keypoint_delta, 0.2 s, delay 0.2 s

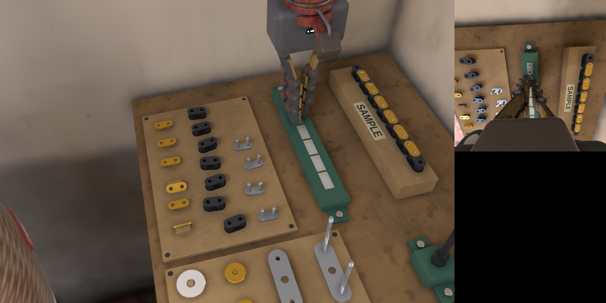R 81 476 490, 0 100 0, 97 0 22, 4. Base. Camera 1281, -4 76 65, 100 6 0

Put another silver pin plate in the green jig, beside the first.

R500502500481499495518499504 B500500500
